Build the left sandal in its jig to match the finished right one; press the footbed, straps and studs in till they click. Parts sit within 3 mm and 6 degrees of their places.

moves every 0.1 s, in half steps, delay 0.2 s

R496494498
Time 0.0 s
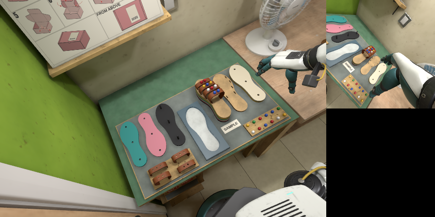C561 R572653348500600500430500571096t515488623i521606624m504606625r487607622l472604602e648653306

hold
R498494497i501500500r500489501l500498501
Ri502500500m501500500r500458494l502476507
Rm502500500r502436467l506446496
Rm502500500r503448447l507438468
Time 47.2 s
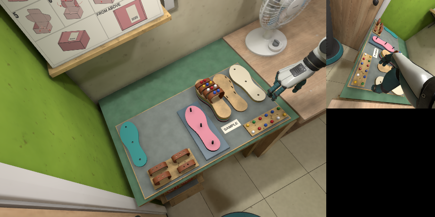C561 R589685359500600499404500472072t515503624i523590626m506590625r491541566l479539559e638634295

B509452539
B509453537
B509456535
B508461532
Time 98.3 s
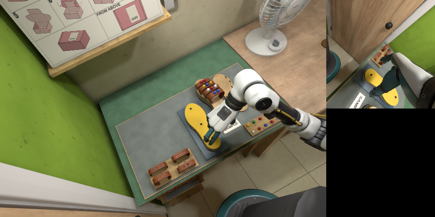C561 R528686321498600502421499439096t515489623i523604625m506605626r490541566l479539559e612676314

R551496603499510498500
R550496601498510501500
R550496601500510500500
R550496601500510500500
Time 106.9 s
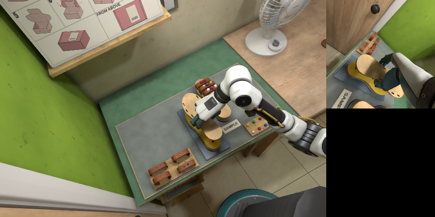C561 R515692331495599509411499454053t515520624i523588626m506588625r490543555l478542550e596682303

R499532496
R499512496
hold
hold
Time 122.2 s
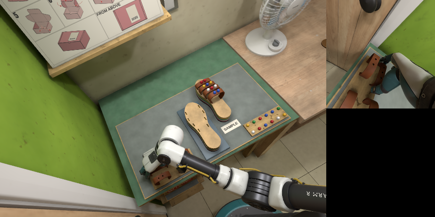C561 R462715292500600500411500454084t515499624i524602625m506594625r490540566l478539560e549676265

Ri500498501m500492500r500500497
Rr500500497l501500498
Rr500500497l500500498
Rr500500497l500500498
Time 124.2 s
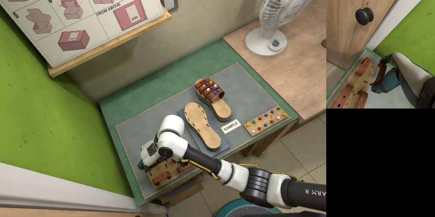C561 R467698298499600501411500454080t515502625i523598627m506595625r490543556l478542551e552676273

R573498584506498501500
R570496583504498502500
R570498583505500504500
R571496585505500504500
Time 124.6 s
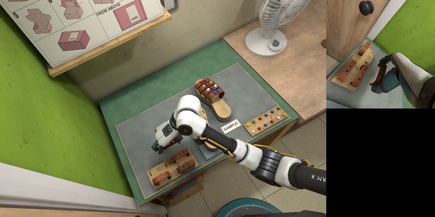C561 R481697316498600505411500454080t515502625i523598627m506595625r490543556l478542551e566677288

R571496582505500504500
R571496585506500501500
R569498582506500501500
R556504566
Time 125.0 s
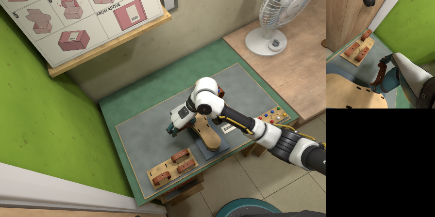C561 R495697334495600508411500454080t515502625i523598627m506595625r490543556l478542551e582672303

R539512544502500503500
R519508521501500502500
R506502506
R499496498
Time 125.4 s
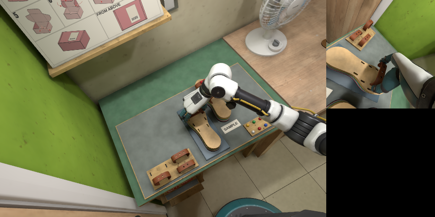C561 R506699346494599510411499454080t515502625i523598627m506595625r490543556l478542551e592667310

hold
hold
R502500499
R502502499
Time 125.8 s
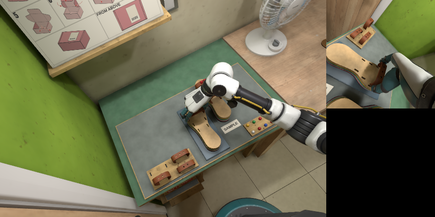C561 R506699347494599510411500454080t515502625i523598627m506595625r490543556l478542551e591667310

R501504497
R501502497
R503500498
R506498498
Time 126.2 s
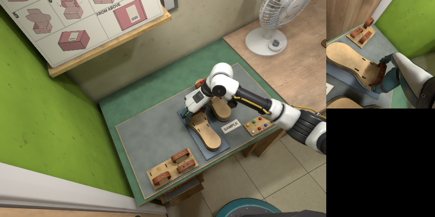C561 R506700347494599510411500454080t515502625i523598627m506595625r490543556l478542551e591668310

hold
R502498496
R498498494499500498500
R496498493496500498500
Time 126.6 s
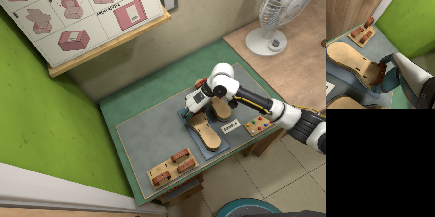C561 R506701347494599510411500454080t515502625i523598627m506595625r490543556l478542551e592668310

R496498498492500496500
R498498501489500495500
R499500503489500495500
R498500504489500495500
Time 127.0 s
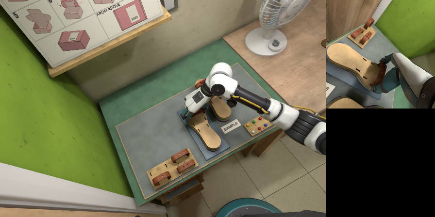C561 R506701347497600506411500454080t515502624i523598627m506595625r490543556l478542551e589667310

R498500504491500494500
R498498501493500497500
R499498498
R501498497500500500500
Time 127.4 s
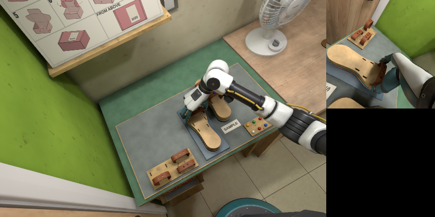C561 R506702348500600499411500454080t515502624i523598627m506595625r490543556l478542551e585666310

hold
R501496497
hold
Rt500505500m500496500
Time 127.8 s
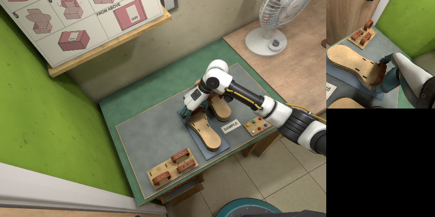C561 R506702348500600499411500453080t515502624i523598627m506595625r490543556l478542551e585666310

Rt499500500m500499500
Rt500498500i500502499m500502500
Rt500498500i500499500m500502500
Ri500497500
Ri500495500
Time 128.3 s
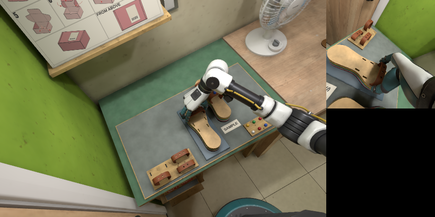C561 R506702348500600499411500453083t515499624i523598626m506596625r490543556l478542551e585666310

Rt500496500i500498500m500501500r500498502l500499502
hold
R501488497m500501500r500499502
R501472494503500501500r500500501l501500501
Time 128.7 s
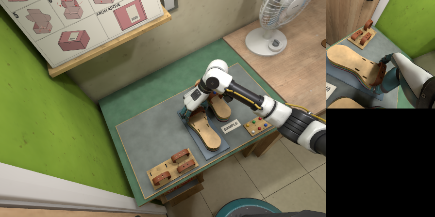C561 R506702348500600499411500454085t515496624i523595626m506597625r490542557l478541552e585666310

R501462494t500513500i501492499m500488500r500499508l501498507
R503464493m500488500
R502474496t500512500i500493499m500488500
R501484497t500504500
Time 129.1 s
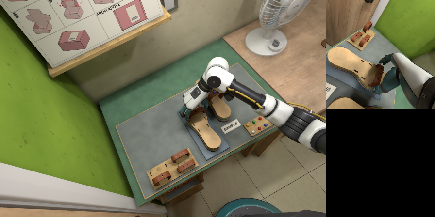C561 R506696347500600500411500454069t515504625i524588626m506589626r490540564l479539558e586665312

Rt500504500i500496500m500496500
Ri500496500
Rt500501500i500499500
Rt500505500i500498500m500496499r500500499l500501499
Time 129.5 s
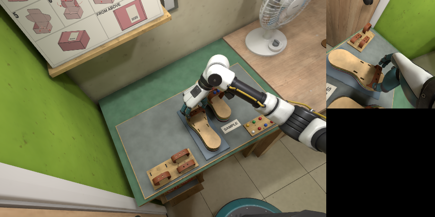C561 R506695347500600500411500454057t515511624i524583626m506583626r490540566l479539560e586664312

R501498497t500502500m500498500r500500501l500501500
R501502497t500506500i500496500m500497500r500500499l500500499
R501506497t500499500i500499500m500502500r500500501l500500501
R502512496
R502518496t500497500
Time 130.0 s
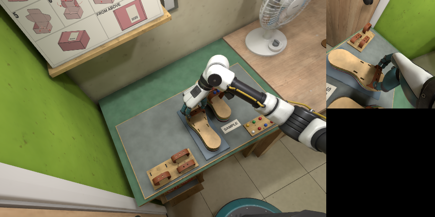C561 R505695347500600500411500454052t515514624i524581626m506580625r490540565l478539559e585664312

R503522498
R503528498
R503532498m500500501
R503532498m500499501
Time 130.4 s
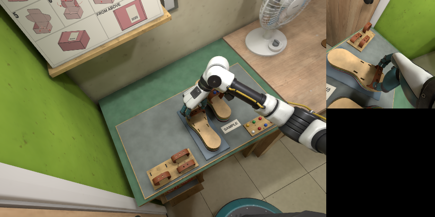C561 R505696347499600501411500453056t514511624i524582625m506583625r490540566l478539560e585665311

R504532499t501500501
Rt502500501
Rm500498500
Rm500497500
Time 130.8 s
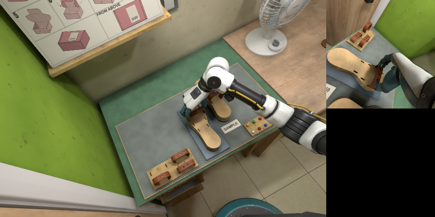C561 R505697347500600502411500454057t514512624i524583625m506584626r490540566l478539560e585665311

R503528498t502492501i501506500m500504500
R503504498t502487501i501511500m500509500
R501480490t502489501i500508500m500507500
R483462461t502484499i500516499m500516500
R467464421t500491499i499510499m500511499
R458480393t499495500i500506500m500507500
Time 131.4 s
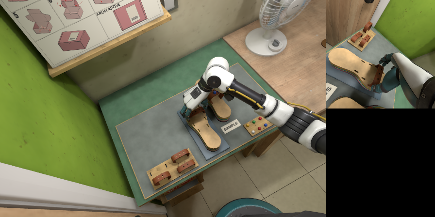C561 R505695347500600500411501454077t516500625i524592626m507591626r490540566l478539560e585665311

R456490390
R455496393500502500500m500499500
R455500396i500499500
R456512402
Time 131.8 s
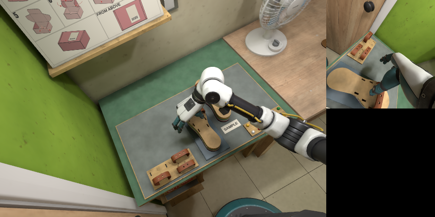C561 R497692327500600500411500454094t515492624i524601625m507601626r490540566l478539560e578674300

R461524408
R472538432
R485542459
R495532482
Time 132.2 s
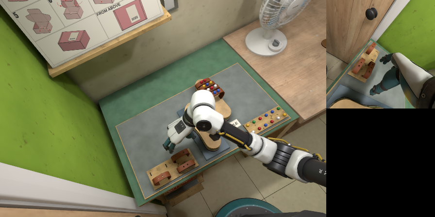C561 R488696308500600500411500454092t515493625i524600625m507600625r490540566l478539560e569681283

hold
hold
hold
hold
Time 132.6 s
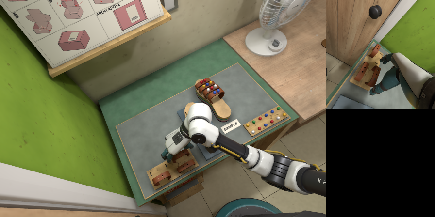C561 R487702305500600500411500454092t515493625i524600625m507600625r490540566l478539560e569683279

R499514496
R498534497
R499548496
R501546497t500504500i500495500m500495500
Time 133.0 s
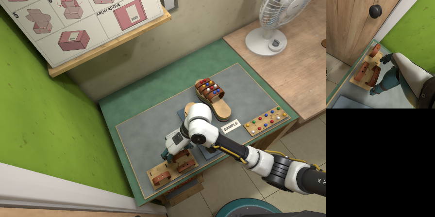C561 R487705304500600500411500454092t515493625i524600625m507600625r490540566l478539560e570683279

R501532497
R501516497t500504500i500495500m500495500
Rt500503500i500495500m500495500
Rt500504500i500495500m500495500
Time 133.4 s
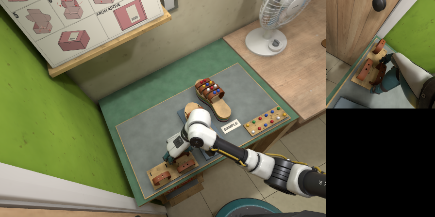C561 R487712304500600500411500454083t515497625i524595625m506596625r490540566l478539560e571684277

Ri500495500m500495500
Rt499503500i500501500m500499500
Rt500501500i500499500m500499500
Rt500506501i500497501m500497500r500500498l501500498
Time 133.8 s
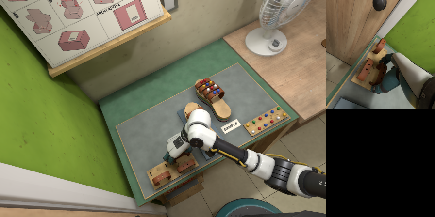C561 R486712304500600500411500454077t515500625i524592625m506592625r490540566l478539560e571684277

Rt500510501i499493501m500494500r500500497
Rt500511501l501500497
Rm500494500r500500497l501500497
Rr500500497
Rr500500497l500500498
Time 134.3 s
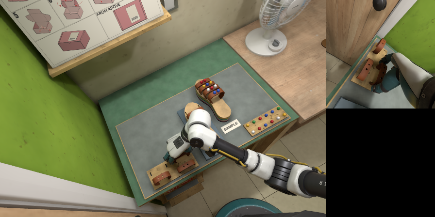C561 R487712304500600500411500454075t515501625i523591626m506591625r490540563l479539557e571684277

R501490497r500500497l500500498
R501476497
R501452497i500495500r500501497l500501498
R501428497
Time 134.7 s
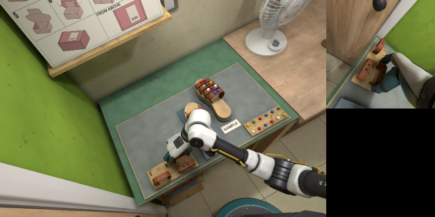C561 R487711304500600500411500454075t515501625i523591626m506591625r490540560l479539554e571684277

R509420511501500502500
R524434532504500502500r499501498l500501498
R538458554506500501500
R549482566507500503500
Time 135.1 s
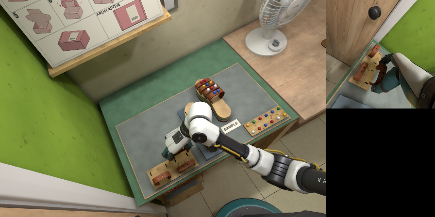C561 R488697307499600502411500454075t515501625i524591626m506591625r490541558l479541552e571682283

R552496571507500503500r500501499l500501499
R553500573508500504500
R550500572508498504500
R552500571508498504500
